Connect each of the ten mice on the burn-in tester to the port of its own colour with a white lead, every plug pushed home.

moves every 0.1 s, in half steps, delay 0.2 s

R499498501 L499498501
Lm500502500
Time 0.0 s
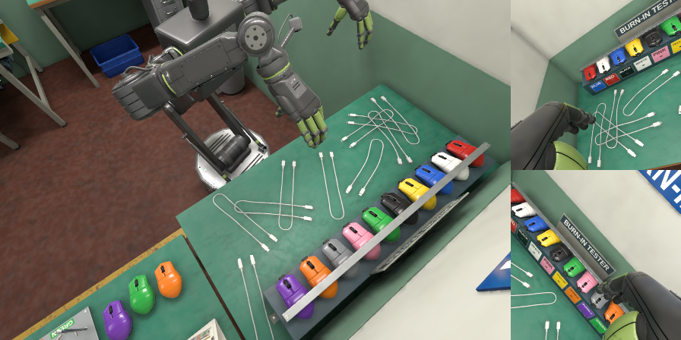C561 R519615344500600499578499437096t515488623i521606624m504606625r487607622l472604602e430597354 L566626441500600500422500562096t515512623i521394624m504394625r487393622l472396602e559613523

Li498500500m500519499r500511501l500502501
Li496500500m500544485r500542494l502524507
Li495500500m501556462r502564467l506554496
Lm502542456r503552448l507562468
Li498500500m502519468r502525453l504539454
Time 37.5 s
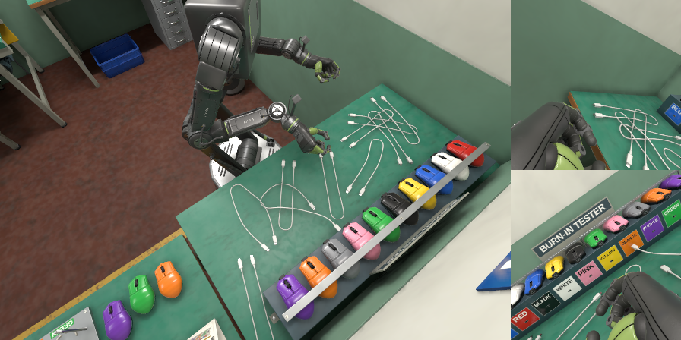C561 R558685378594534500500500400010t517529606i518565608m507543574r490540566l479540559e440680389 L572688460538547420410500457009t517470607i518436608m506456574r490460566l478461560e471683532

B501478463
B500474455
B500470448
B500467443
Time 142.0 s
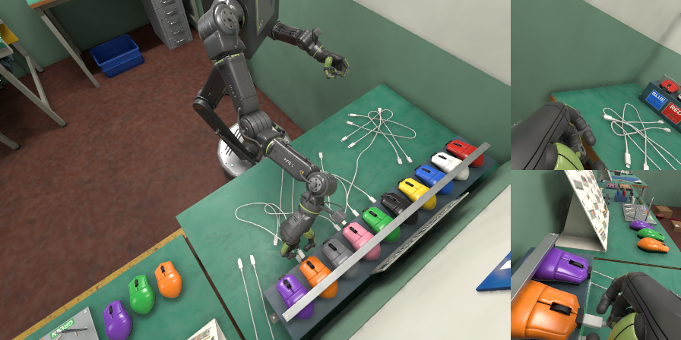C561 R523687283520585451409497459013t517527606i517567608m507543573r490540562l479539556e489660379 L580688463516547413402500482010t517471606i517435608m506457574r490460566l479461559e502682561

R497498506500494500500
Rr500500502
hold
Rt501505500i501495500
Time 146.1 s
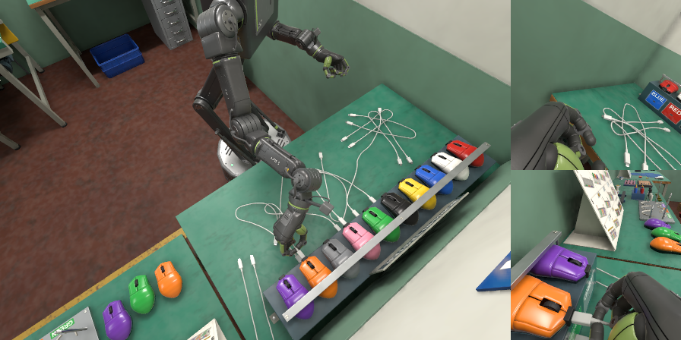C561 R520688285530582452415500448000t517540604i520552606m507545563r490543556l478542551e483665382 L579687464516547413402500482010t517471606i517435608m506457574r490460566l479461559e502683561

R509492492497496500500e494494492
R505492497497492500500
R504492498
hold
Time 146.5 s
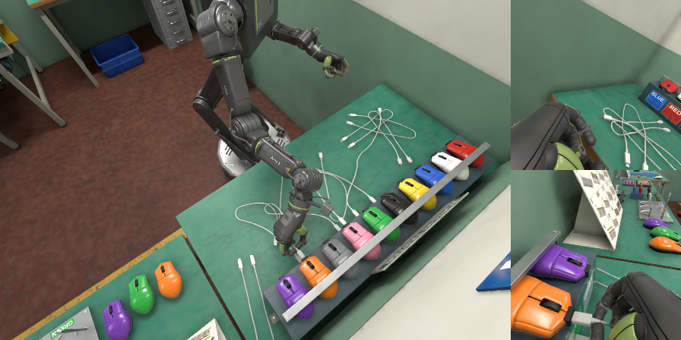C561 R520688285530582452414501448000t517540604i520552606m507545563r490543556l478542551e483665382 L579687464516547413402500482010t517471606i517435608m506457574r490460566l479461559e502682561

hold
hold
R504494501
R500496503t503515491i503484490
Rt502509495i502490494m500499502r500499502l500499501
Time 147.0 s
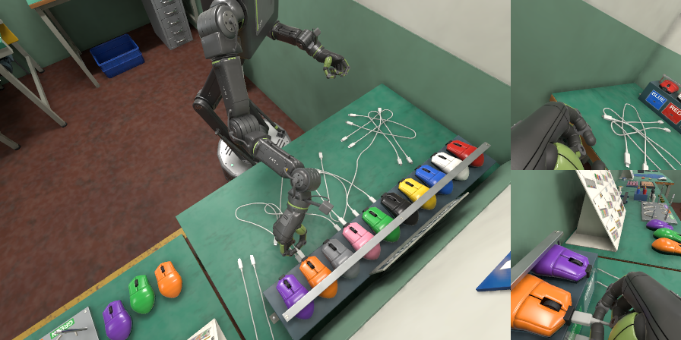C561 R520688285531582452416500446000t517540604i520552606m507545563r490543556l478542551e481665382 L579687463516547413402500481010t517471606i517435608m506457574r490460566l479461559e502682561

R500496503t501499500i499503499m500499506r500498506l501498505
Rt500491503i498512501m499499509l500499506
Rt500488503i498513501m499499508l501498507
Ri498512501m499500507r500500502
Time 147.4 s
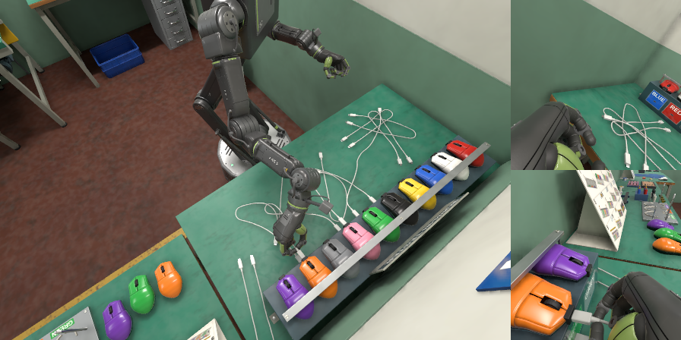C561 R521688285531582452416500446000t518539604i519554607m507544566r490541559l478540554e481666382 L580688463516547413402500481010t517471606i517435608m506457574r490460566l479461559e502682561

Rt500496500i499506500r500500502
Ri500501500r500500502l500500501
Ri500498500r500500502
R499488504r500500502
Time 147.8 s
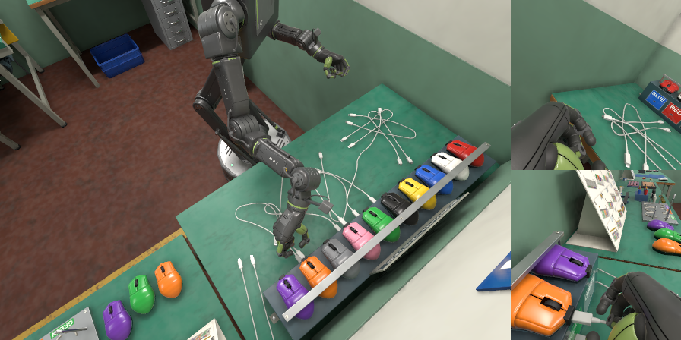C561 R520687285531582452416500446011t518529606i517567608m506543574r490540563l479539559e481666382 L580688463516547413402500482010t517471606i517435608m506457574r490460566l479461559e502682561

R496478510m501500500r500500502
R486466525
R473460543
R469462561
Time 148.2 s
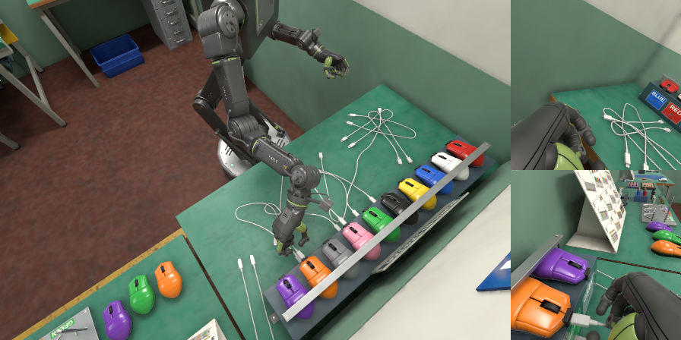C561 R520685286531582452416500446010t518529606i517565608m506543575r490540565l479539559e480666382 L580688463516547413402500482010t517471606i517435608m506457574r490460566l479461559e502682561

R474472576
R494484588m499500500
R517492595e491530540
R534498597e504526541
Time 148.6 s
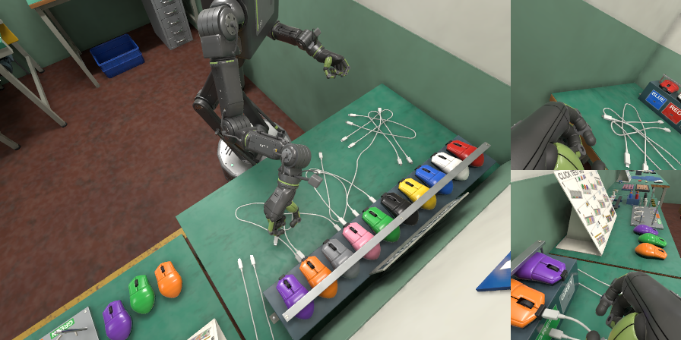C561 R514678298531582452416500445010t518529606i517565608m507543575r490540566l479539559e474672387 L579687463516547413402500482010t517471606i517435608m506457574r490460566l479461559e502682561

R542502594e515522540
R537502579
R527502559
R514500532
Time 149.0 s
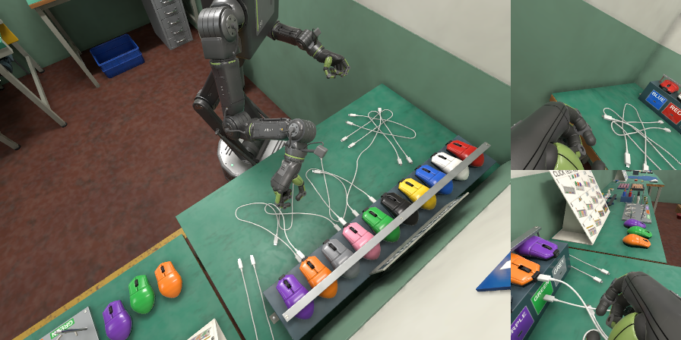C561 R521678320531582452416500446010t518529606i517565608m506543575r490540566l479539559e474678397 L580687463516547413402500482010t517471606i517435608m506457574r490460566l479461559e502683561

hold
R501498501
hold
B500500499
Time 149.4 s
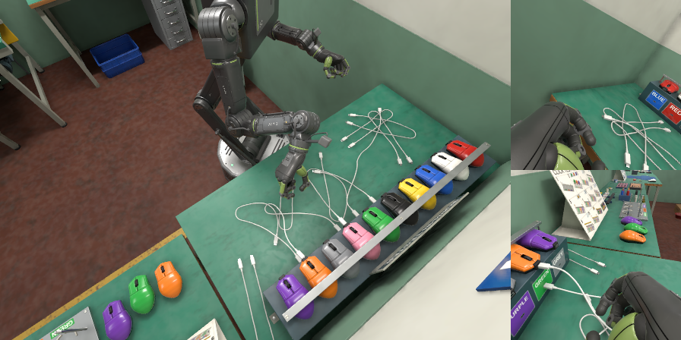C561 R524678326531582452416500446010t518529606i517565608m506543575r490540566l479539559e476679400 L580687463516547413402500482010t517471606i517435608m506457574r490460566l479461559e502683561

B504502492
B511504480
B519507465
B526509452
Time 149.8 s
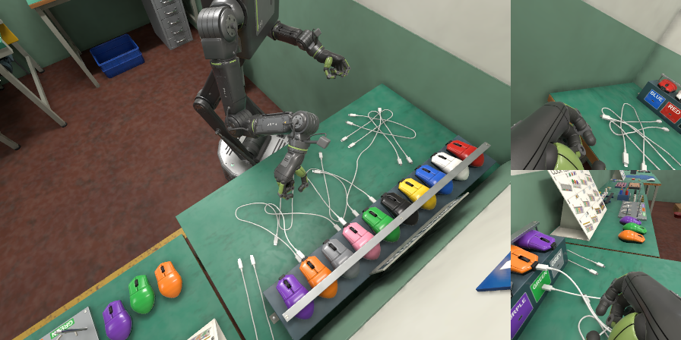C561 R522678325531582451415500447010t518529606i517565608m506543575r490540566l479539559e476679400 L580687462515547413401500483010t517471606i517435608m506457574r490460566l479461559e503683561

B532511441
B535511435
B537512430
R497498500 B538512428
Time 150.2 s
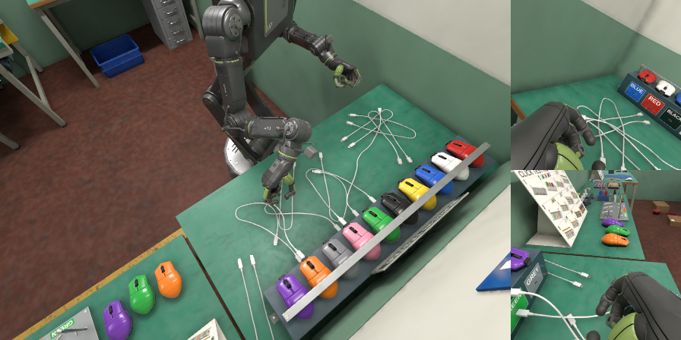C561 R509678319522582447408500461010t518529606i517565608m506543575r490540566l479539559e475679400 L588687445501547412400500499010t517471606i517435608m506457574r490460566l479461559e524683555

B538512430
B535511436
B530510444
B523508455
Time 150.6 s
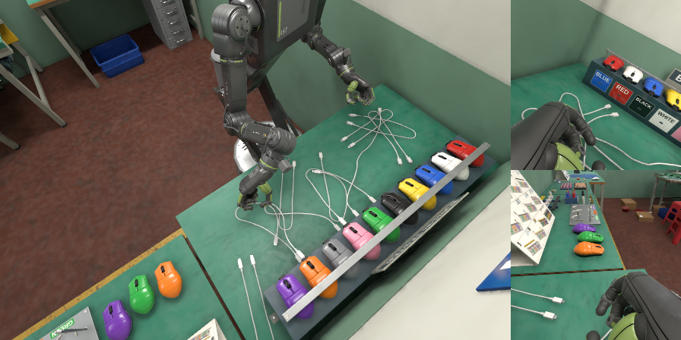C561 R489678314511582444402500481010t518529606i517565608m506543575r490540566l479539559e473679401 L593688420482547413402500520010t517471606i517435608m506457574r490460566l479461559e555683541

B516506468
B509503482
hold
hold
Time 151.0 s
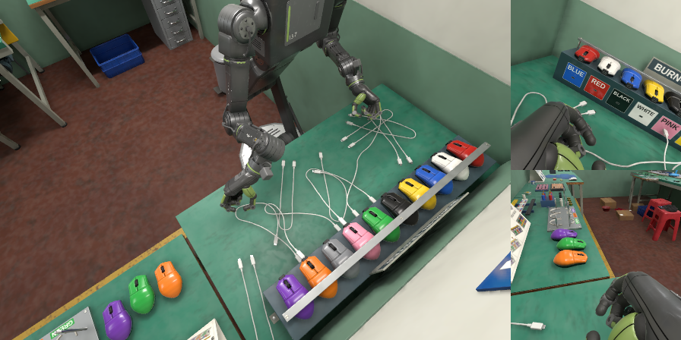C561 R478678313503582443400500494010t518529606i517565608m506543575r490540566l479539559e472679402 L594688405471547416405499532010t517471606i517435608m506457574r490460566l479461559e573682529

hold
hold
hold
R521508495501504501500
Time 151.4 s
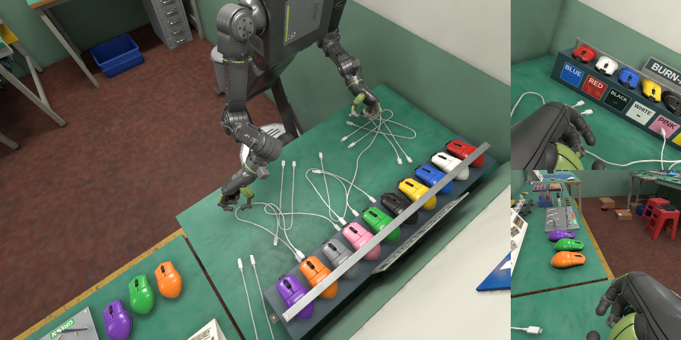C561 R476678313503582443400500494010t518529606i517565608m506543575r490540566l479539559e472679401 L593687405471547416405500532010t517471606i517435608m506457574r490460566l479461559e574682528

R542518489503510500500e555498490
R566526484506514500500e583494486
R581532479506516500500e579484472
R589536475506518500500e573474463
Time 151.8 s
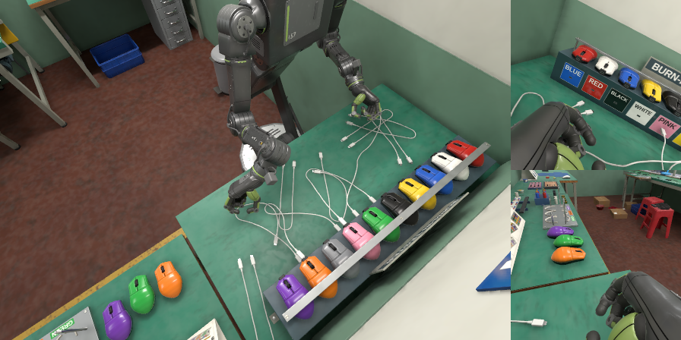C561 R481681312501583444400500498010t518529606i517565608m506543575r490540566l479539559e477679400 L593687405471547416405500532010t517471606i517435608m506457574r490460566l479461559e574682528

R586538475506520500500
R582542477506518500500
R571546481506514500500
R548550489503510500500
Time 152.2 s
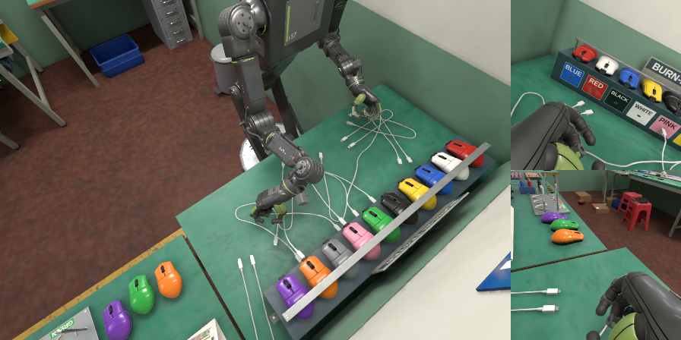C561 R501690305493585449401500513010t518529606i517565608m506543575r490540566l479539559e495674393 L593688405471547416405500532010t517471606i517435608m506457574r490460566l479461559e574683528

R522552496
R507546501
R500534503501500499500
R497518503
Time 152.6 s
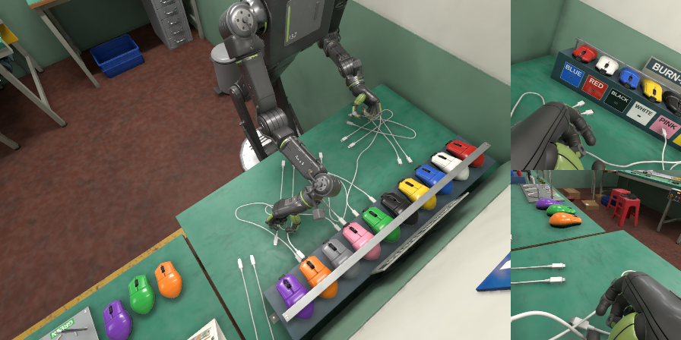C561 R510700303489586451402499520010t518529606i517565608m506543575r490540566l479539559e506668389 L593688405471547416405500532010t517471606i517435608m506457574r490460566l479461559e574683528

hold
hold
R499498501
R499500501t500498501i500502500
R497514500
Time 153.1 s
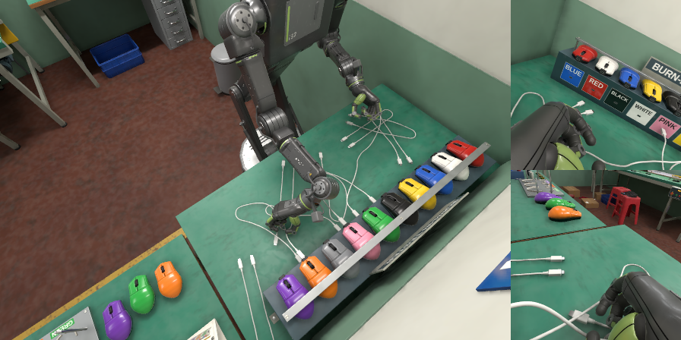C561 R511705303490587451402500520010t518529606i517565608m506543575r490540566l479539559e506668390 L593688405471547416405500532010t517471606i517435608m506457574r490460566l479461559e574683528

R496526499
R484524491t500498500
R473516482499498499500t499499500
R476516484
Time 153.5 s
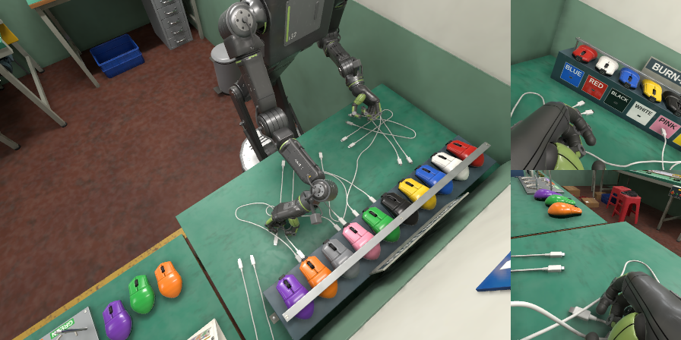C561 R510709302490587451402500520012t518527607i518567608m506543575r490540566l479539559e506668389 L593688405471547416405500532010t517471606i517435608m506457574r490460566l479461559e574683528

R484520494500498500500
R493512499t499500500
Ri500495500
hold
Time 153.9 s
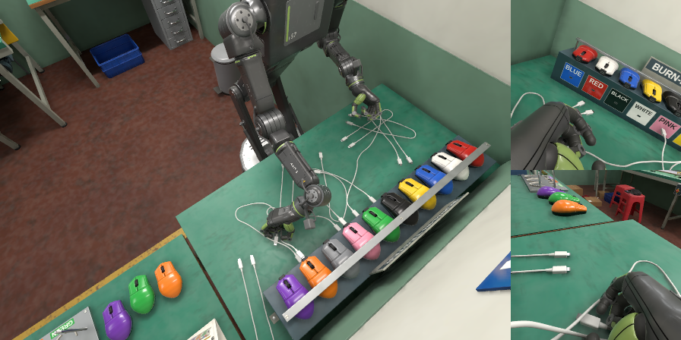C561 R506712299491586450402500518013t517527606i518567608m506543575r490540566l479539559e504667388 L593687405471547416405500532010t517471606i517435608m506457574r490460566l479461559e574683528

Ri500495500
Rt500500501i501495500
Ri501495500 L497498500
Ri501495500
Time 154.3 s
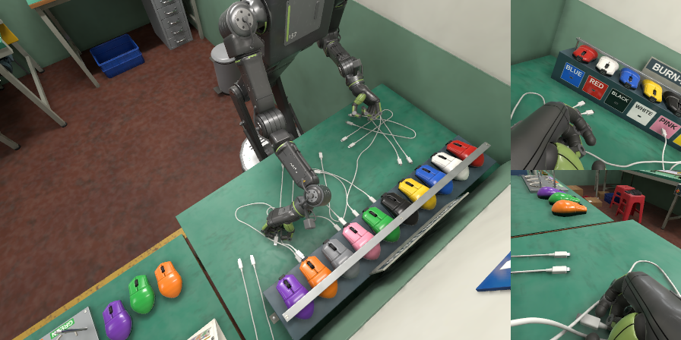C561 R506712299491586450402500518011t517527606i518563608m506543574r490540566l479539559e504667388 L594688405471547416405500532010t517471606i517435608m506457574r490460566l479461559e574683528

Ri500495500
Ri500495500
Ri500495500
Ri500495500
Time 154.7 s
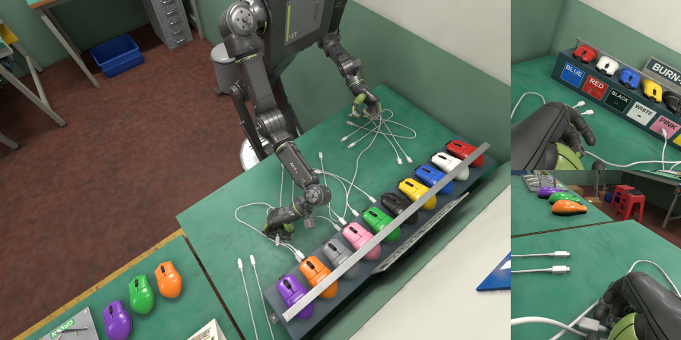C561 R506712299491586450402500518008t518527605i519558608m506543574r490540566l479539559e504667388 L594688405471547416405500532010t517471606i517435608m506457574r490460566l479461559e574683528

Ri501495500
Ri501495499
Rt500502500i501498498
Rt500509498i501493495m500500497r500500498l500500498
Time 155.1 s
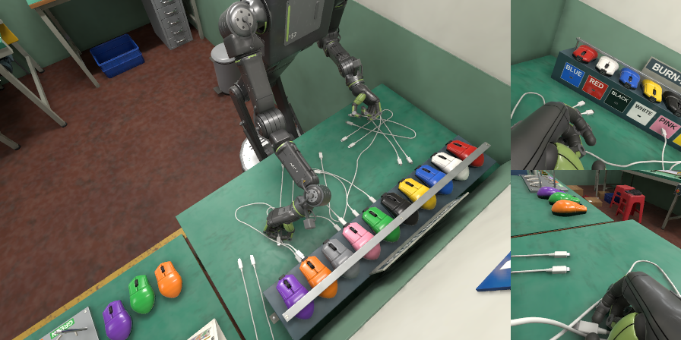C561 R506712299491586450402500518006t518527606i519552608m506543574r490540566l479539559e504667388 L593688405471547416405500532010t517471606i517435608m506457574r490460566l479461559e574683528

Rt500514496i502489492r500500497l501500497
Rt501514495i503487491m500500497
Rt500514494i503485490m500500497r500500497l501501497
Ri504483489m500500497r500500497
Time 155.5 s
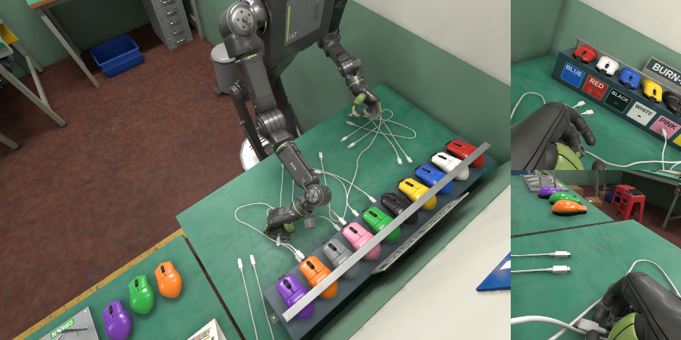C561 R507712299491586450402501518003t518530607i519554609m506543572r490540564l479539557e504667388 L594688405471547416405500532010t517471606i517435608m506457574r490460566l479461559e574683528

Rt500513493m500500497l500500498
Rm500500497r500500497l500500498
hold
Rt500514492i504482488m500500497r500501497l500501498
